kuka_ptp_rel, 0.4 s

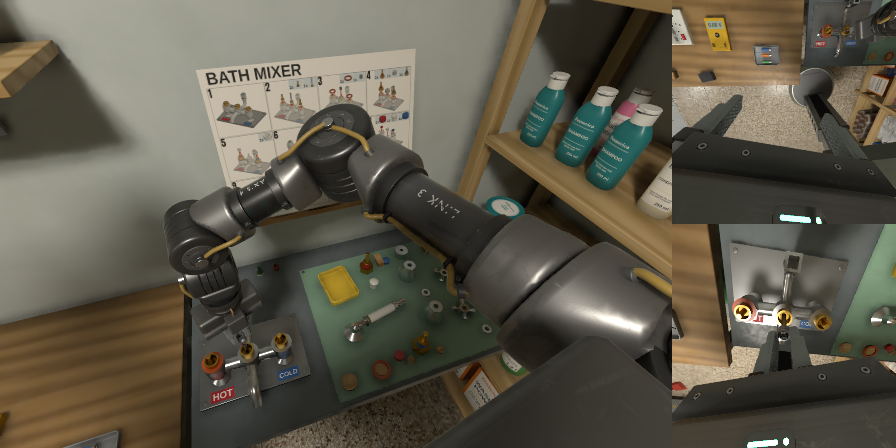R joints 91 -3 -114 86 -66 3 -12, 489 -4 167, 0 0 -100, 20 -98 0, 17. L joints 152 36 -123 123 -71 45 147, 400 271 531, 0 0 -100, -39 -92 0, 110. Torso joints 929. Base. Head -27 43. Camera 124 -37 766, 65 -33 -69, -46 -89 0

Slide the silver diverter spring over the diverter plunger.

R: PTP_REL {A1 -1.13, A2 -0.32, A3 -0.65, A4 -1.11, A5 0.62, A6 -0.62, A7 -0.66}
R: GRIP(10.2)
L: PTP_REL {A1 -0.03, A2 0.00, A3 -0.03, A4 -0.04, A5 -0.01, A6 -0.02, A7 -0.05}
